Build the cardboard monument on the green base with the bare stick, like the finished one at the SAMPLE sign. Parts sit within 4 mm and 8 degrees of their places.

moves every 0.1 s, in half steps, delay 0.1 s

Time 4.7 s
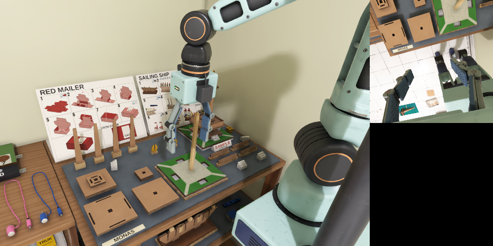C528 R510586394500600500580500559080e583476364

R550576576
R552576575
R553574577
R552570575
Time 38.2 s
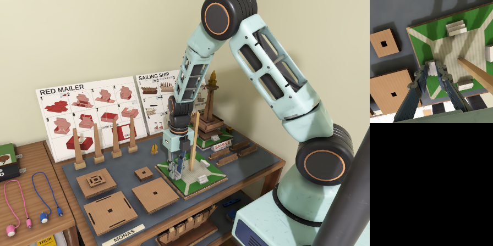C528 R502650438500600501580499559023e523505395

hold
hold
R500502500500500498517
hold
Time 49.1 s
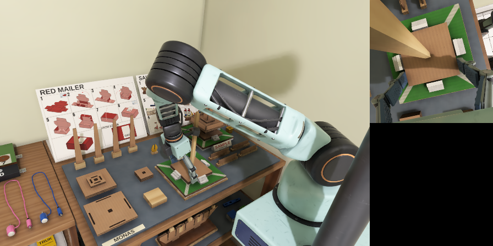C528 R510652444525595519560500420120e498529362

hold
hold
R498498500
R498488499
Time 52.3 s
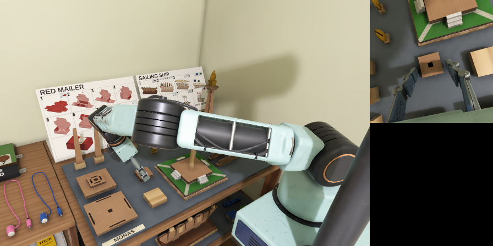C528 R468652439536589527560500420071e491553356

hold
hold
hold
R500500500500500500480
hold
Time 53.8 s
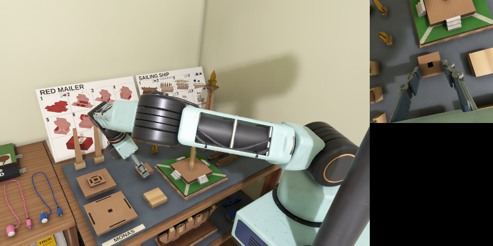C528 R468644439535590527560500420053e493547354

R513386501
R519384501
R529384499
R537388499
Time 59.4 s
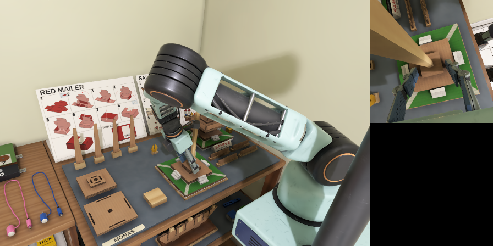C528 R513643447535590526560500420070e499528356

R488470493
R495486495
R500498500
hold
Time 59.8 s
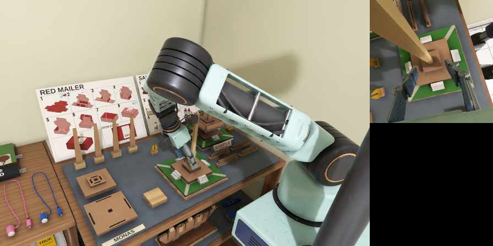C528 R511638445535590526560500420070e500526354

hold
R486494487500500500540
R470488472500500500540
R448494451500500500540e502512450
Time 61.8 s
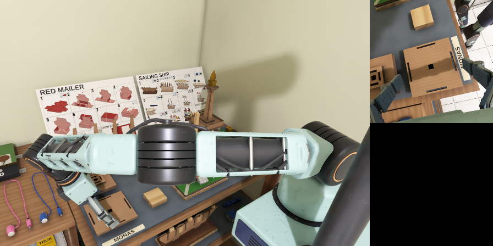C528 R450648388536589527560500420138e497551330

hold
R500510500
R498518500
R499522502
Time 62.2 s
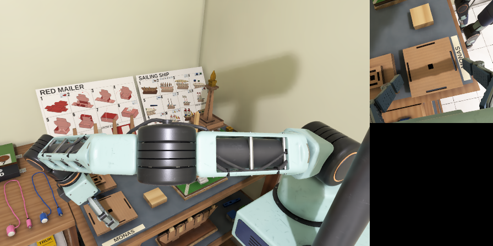C528 R450649388536589527560500420138e497552331

R500520502
R500516500
R500508500
R500504500
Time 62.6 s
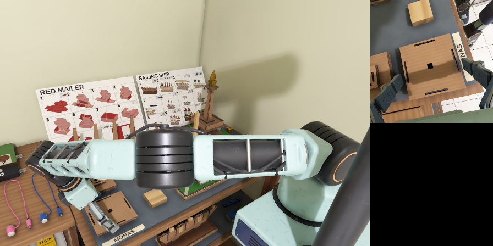C528 R450653388536589527560500420138e496554331

hold
hold
hold
R500498500500500500483
hold
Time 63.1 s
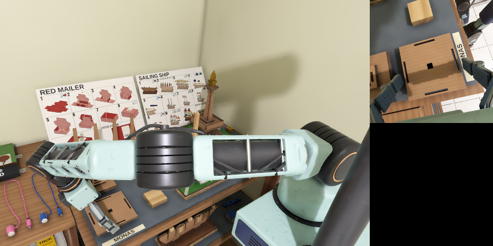C528 R450653388536589527560500420136e496554331

hold
hold
hold
hold
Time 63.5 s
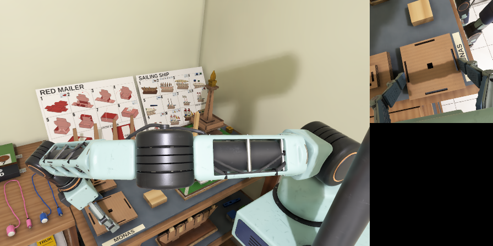C528 R450653388536589527560500420123e496554331

R500498500500500500497
R500490500
R502468501
R507440504
R518414514e517446487
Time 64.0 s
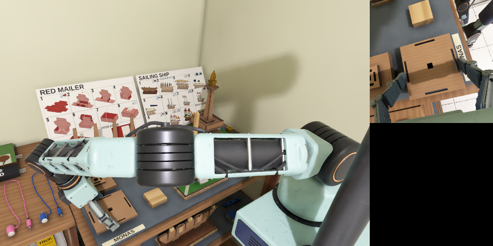C528 R450648388536589527560500420123e497549330

R531396523e523434486
R545388532e529422491
R557390539e533420494
R566396547e536424497
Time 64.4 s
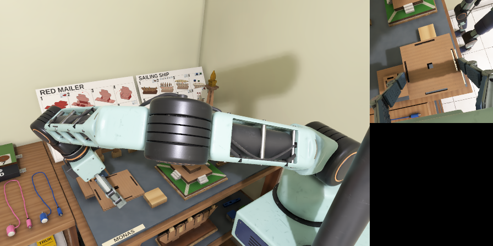C528 R458625394535590527560501420123e504533328

R571404550e535430501
R574408555e536432505
R577410559e537436509
R580416562
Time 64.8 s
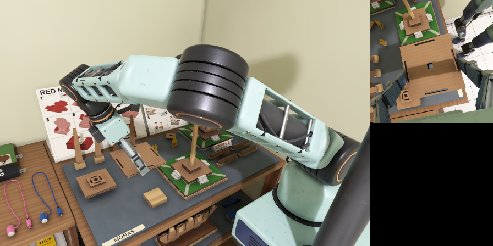C528 R473604405535590527560501420123e513517328

R580418564
R582422570
R581430574
R578440581
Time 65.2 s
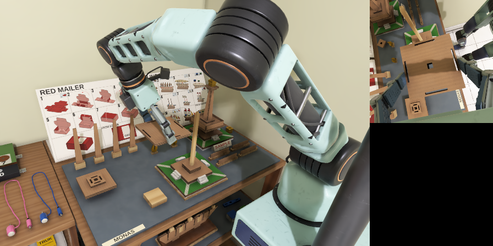C528 R491587420535590527560501420123e521504334

R578452589
R573470591e504480547
R565482587e497490546
R550496568
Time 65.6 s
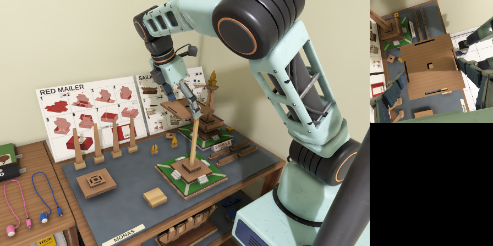C528 R508577439536589527560500420123e523499345

R532508544
R517512525
R507508511
hold
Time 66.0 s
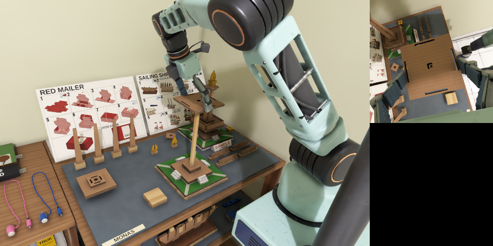C528 R514579448536589527559500420123e522499349

R500500500
hold
hold
R500506498
R501510498
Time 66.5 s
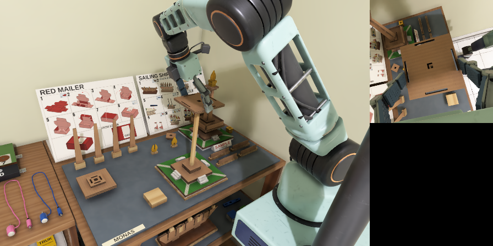C528 R514579448536589527560501420123e522499349

R501516498
R502520500
R500522502
R500526500
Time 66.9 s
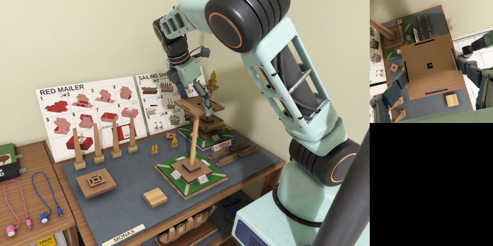C528 R515583447536589528560501420123e521500349

R502546500
R504566499
R504592499
R504612499
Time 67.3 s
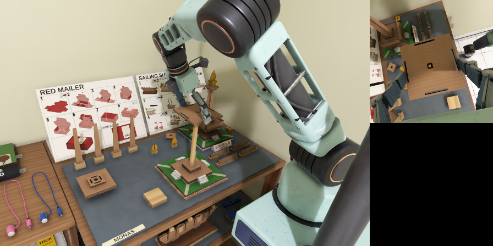C528 R514594448536589528560501420123e516504350

R504612499
R504604499500500500500
R504596499
R504598499
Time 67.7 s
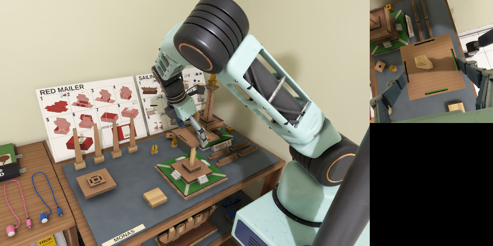C528 R514617448536589528560501420123e508513354

R504598499
R504594499
R504568499
R504536499
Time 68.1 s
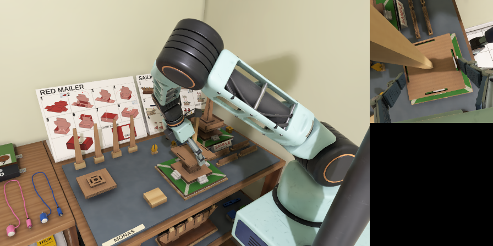C528 R514637448536589528560501420123e502522359

R504518499
R504510499
R504506499
hold
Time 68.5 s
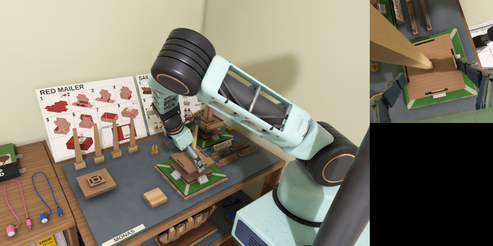C528 R514641448536589528560501420123e501523360

hold
R500500500500500500500
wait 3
R500500500500500500515
hold
hold
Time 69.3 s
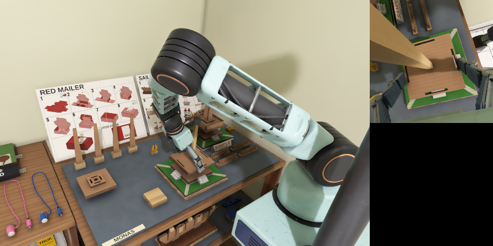C528 R515641448536589527560501420128e501523360

hold
R498496499
R493484496
R487470491
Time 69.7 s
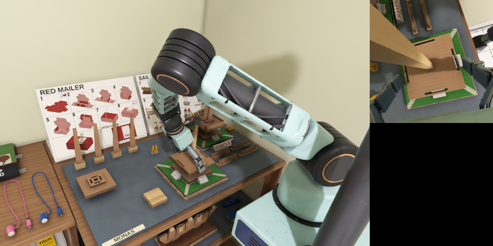C528 R514640447536589527560500420138e501523359

R482458488
R484458487
R492476492
R498494499
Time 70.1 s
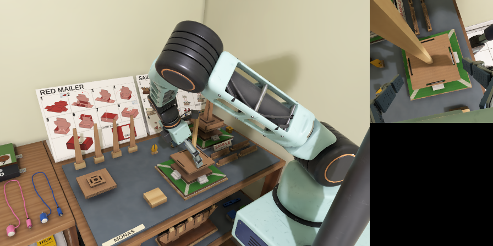C528 R511632445535589528560501420138e504519355

hold
hold
R483494492500494500486
R463490485500484500500
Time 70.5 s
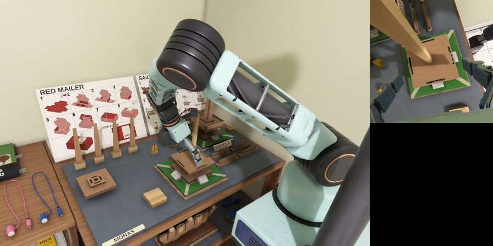C528 R511631445536589528560501420138e504519354

R433496474500468500500
R411508465500454500500
R401514461500448500500
R403518461500444500500
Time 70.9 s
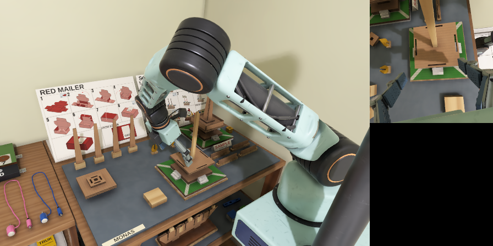C528 R495632439527589536579500439124e506518347

R411518465500442500500
R415518466500442500500
R415516468499442502500
R418516469499442502500
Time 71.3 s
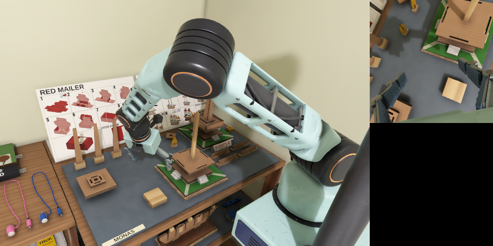C528 R475636431510589544598499479124e507517344

R416514472500442500500
R412512471500442500500
R406510472499442502500
R405508477499444502500
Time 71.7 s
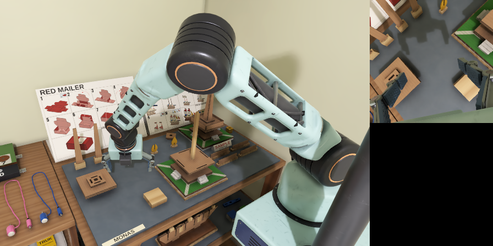C528 R456639424491589544597499522124e507515348

R408510478500450500500
R414512479500458500500
R436518485499470502500
R465520492499482502500
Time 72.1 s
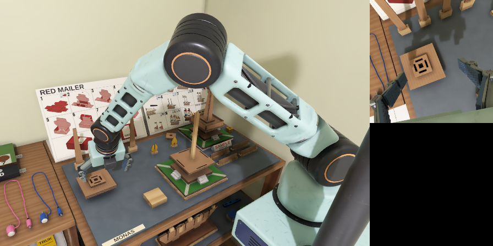C528 R437641419477589538584499555124e505518356

R485514498
hold
hold
R502500500500498500500
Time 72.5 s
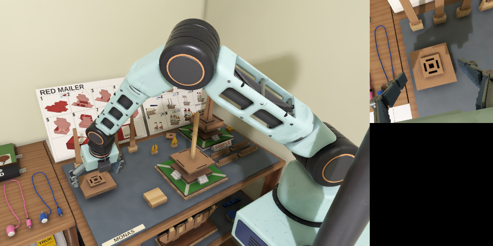C528 R434644419474589536581499559124e504519358

hold
hold
R500512502
R500524502
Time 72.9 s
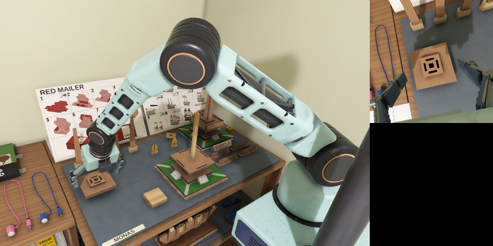C528 R434644419474589536580499560124e504519358

R500528500
R498524500
R500518500
R500512500
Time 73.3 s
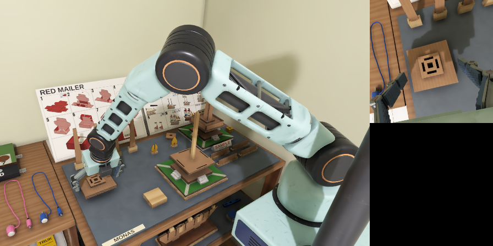C528 R434650419474589536580499560124e502523358

hold
hold
hold
R500500500500502500479
hold
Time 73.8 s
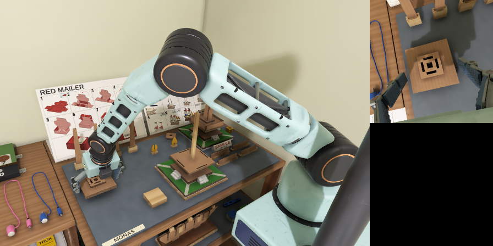C528 R434651419474589536580499559124e501523358

hold
hold
hold
hold
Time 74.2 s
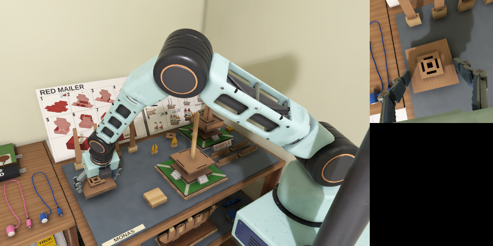C528 R434650419474589536581499559106e501523358

R500494500
R500484500500498500496
R500462500
R504436501
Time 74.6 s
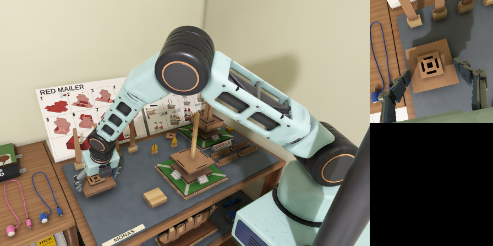C528 R434647419474589536580499560106e503520358

R515410502500508500500
R533392506500524498500
R546386509500538498500
R561390511500546498500
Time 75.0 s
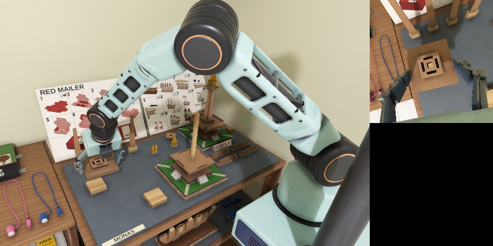C528 R440625420479590539588500547106e512508352

R574396514502552500500
R583406516502556500500
R589412519501560498500e533478461
R595418523500562498500e528484470
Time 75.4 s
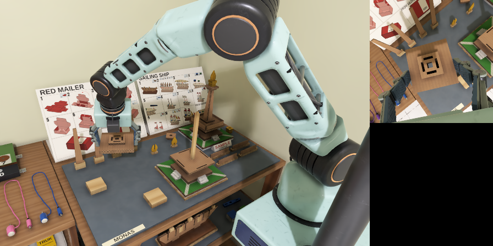C528 R457603423496589545600500509106e522500343

R598424527500562498500
R599432531501562498500
R603436538501562498500
R605444541500560498500
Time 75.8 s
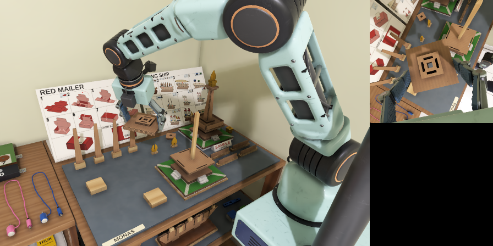C528 R478587430515589542593501464106e527497342

R609454549500558498500
R609464555501554498500
R605474556501548498500
R595486550500540498500
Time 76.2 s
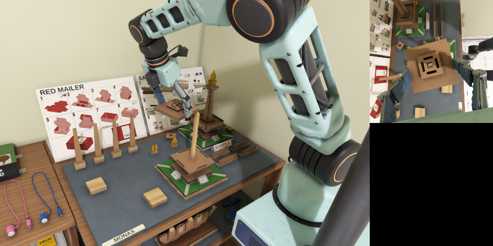C528 R502579441531589533572501430106e528494347

R574500541500528498500
R548514525501518498500
R524516513502510500500
R507508504
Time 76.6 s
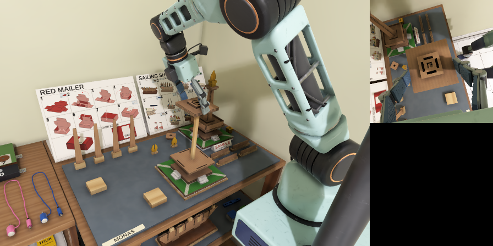C528 R513581447536589527560500420106e526495352

R502502501
hold
hold
hold
R502506500
